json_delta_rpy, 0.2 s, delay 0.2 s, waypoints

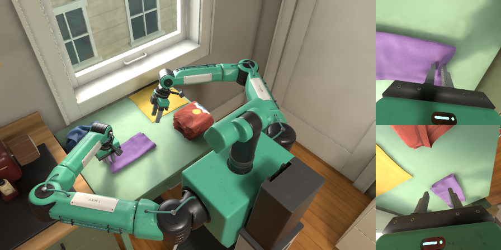R 608 -52 883, 0 37 -93, -94 31 13, 49. L 594 225 778, 0 0 -100, -3 100 0, 17. Base. Camera -248 470 1912, 51 -44 -74, -64 -77 1

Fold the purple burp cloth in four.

{"right": {"position": {"x": 0.8, "y": -0.7, "z": -0.5}}, "left": {"position": {"x": 0.0, "y": -3.0, "z": -4.1}, "rotation": {"roll": 0.2, "pitch": 0.1, "yaw": 0.1}, "grip": 0.12}, "base": {"forward": 0.4, "left": -0.6, "turn_left": 0.0}}
